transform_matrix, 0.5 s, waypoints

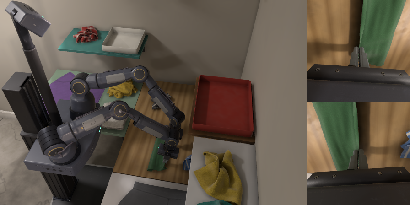R 565 -2 781, -17 1 -99, 98 -5 -17, 2. L 576 131 781, -16 1 -99, -99 6 16, 2. Base. Camera 681 -927 2154, -13 70 -70, 99 16 -2
right matrix: 0.053 0.985 -0.167 0.565 0.999 -0.053 0.006 -0.002 -0.002 -0.167 -0.986 0.781; gripper: 0.002
left matrix: -0.057 -0.985 -0.161 0.576 -0.998 0.057 0.007 0.131 0.002 0.161 -0.987 0.781; gripper: 0.002
base: 0.000 0.000 0.000

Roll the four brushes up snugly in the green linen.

right matrix: 0.054 0.977 -0.206 0.567 0.999 -0.053 0.010 -0.003 -0.001 -0.206 -0.979 0.767; gripper: 0.004
left matrix: -0.057 -0.977 -0.205 0.578 -0.998 0.056 0.012 0.131 -0.001 0.206 -0.979 0.767; gripper: 0.004
